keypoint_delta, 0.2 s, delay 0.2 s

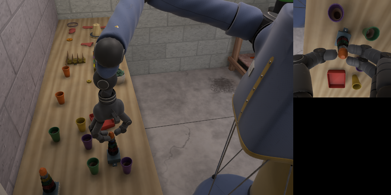R -130 678 647, 0 100 1, -91 0 -42, 19, tips 0 -22 158, 15 20 160, -15 20 160. Camera 1556, 0 60 80, 100 -1 0

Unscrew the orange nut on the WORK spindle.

R501500500494499487504499510t500500500i500492499m500492500
